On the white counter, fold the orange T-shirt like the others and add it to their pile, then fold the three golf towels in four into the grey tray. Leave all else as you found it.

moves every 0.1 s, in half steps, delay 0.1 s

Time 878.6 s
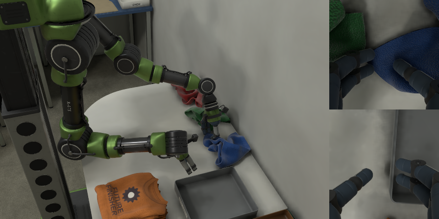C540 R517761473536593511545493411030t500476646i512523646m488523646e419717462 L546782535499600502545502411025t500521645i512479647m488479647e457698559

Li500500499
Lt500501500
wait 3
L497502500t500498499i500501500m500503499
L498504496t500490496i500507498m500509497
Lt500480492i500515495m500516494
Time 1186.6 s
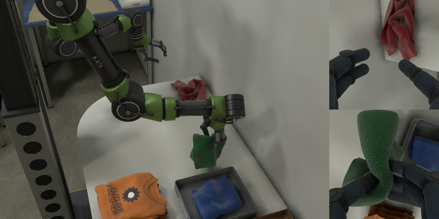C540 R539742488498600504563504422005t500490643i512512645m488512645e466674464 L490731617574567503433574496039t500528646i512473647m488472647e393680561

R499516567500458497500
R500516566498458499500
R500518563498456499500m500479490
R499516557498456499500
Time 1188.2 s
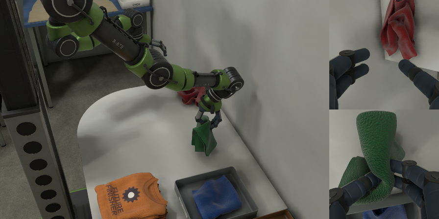C540 R539751518499600500599501517004t500491642i512512645m488512645e485660486 L490731617574567503433574496039t500528646i512473647m488472647e393680561

R496502499498454499500
R495502494498454499500
R492500491500454500500
R491500488500454500500
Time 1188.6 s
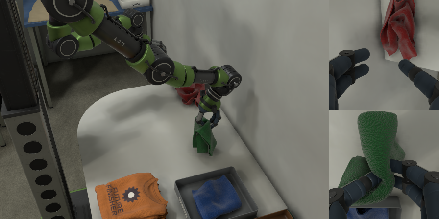C540 R539751518500600500591500541004t500491642i512512645m488512645e486658489 L490731617574567503433574496039t500528646i512473647m488472647e393680561

R488500486500454500500
R488500483500454500500i500479490
R489500481500454500500
R487500480500454500500
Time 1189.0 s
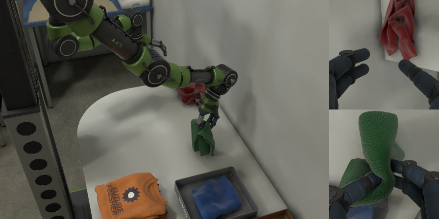C540 R538752516500600500577500564004t500491642i512512645m488512645e482661489 L490731617574567503433574496039t500528646i512473647m488472647e393680561

R487500480500454500500
R487500477498454499500
R487500477498452499500
R487500477500452500500
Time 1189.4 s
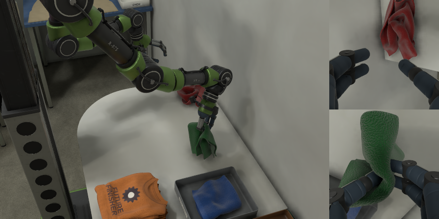C540 R536752513500600500558500581003t500491642i512512645m488511645e476665487 L490731617574567503433574496039t500528646i512473647m488472647e393680561

R487502475500452500500
R488502473500452500500
R488502470500452500500
R486500469500452500500
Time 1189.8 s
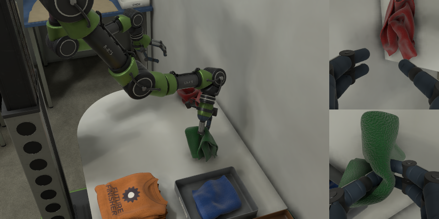C540 R534752510500600500534500594003t500491642i512512645m488511645e470670483 L490731617574567503433574496039t500528646i512473647m488472647e393680561

R486500466498452499500
R484500465498452499500
R485502463500452500500
R485502463500454500500
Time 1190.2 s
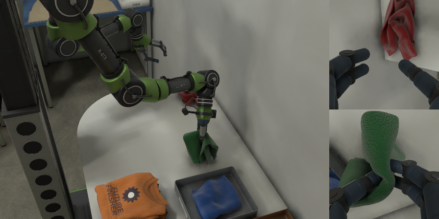C540 R532753504500600499507501600003t500492642i512512645m488511645e462674479 L490731617574567503433574496039t500528646i512473647m488472647e393680561

R485502463500456500500
R487500467501460498500
R488500470501466498500
R490500477500474500500
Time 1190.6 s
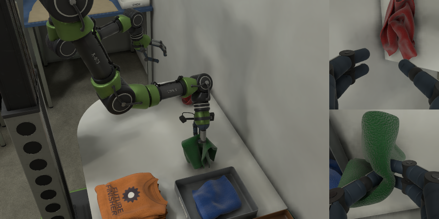C540 R530753499500600500485500599003t500492642i512512645m488511645e454677474 L490731617574567503433574496039t500528646i512473647m488472647e393680561

R492500484498482499500
hold
hold
R498498499500498500500
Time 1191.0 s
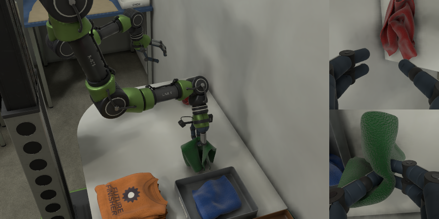C540 R529753496500600500471500596003t500492642i512512645m488511645e450678471 L490731617574567503433574496039t500528646i512473647m488472647e393680561

hold
hold
hold
hold
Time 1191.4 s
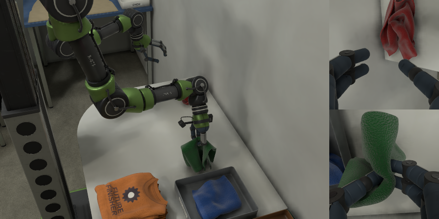C540 R529753496500600499470501595003t500492642i512512645m488511645e450678471 L490731617574567503433574496039t500528646i512473647m488472647e393680561

hold
hold
hold
hold
